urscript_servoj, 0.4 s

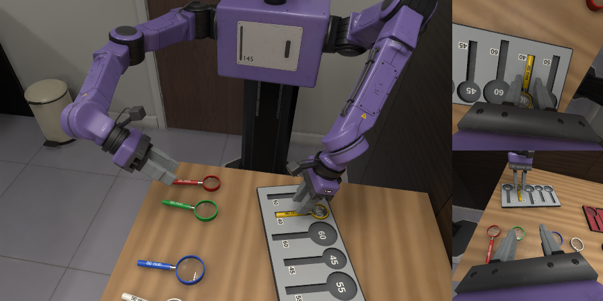R joints 96 30 82 47 123 95 -132, 654 -129 169, -5 81 -59, 92 27 30, 48. L joints 134 16 18 89 1 -50 132, 578 172 54, 10 -28 -96, -94 -34 0, 26. Torso joints 667. Camera 1122 124 733, -70 -18 -69, -25 97 0
servoj([1.6824, 0.5233, 1.4234, 0.8235, 2.1399, 1.6504, -2.3059]) # right
rq_move(126) # right
servoj([2.3409, 0.2850, 0.3146, 1.5531, 0.0206, -0.8664, 2.2982]) # left
rq_move(183) # left
set_torso([0.667])

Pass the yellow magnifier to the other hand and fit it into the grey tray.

servoj([1.6832, 0.5225, 1.4233, 0.8222, 2.1397, 1.6515, -2.3059]) # right
servoj([2.4774, 0.3077, 0.3277, 1.5393, 0.0701, -1.0507, 2.3851]) # left
rq_move(119) # left
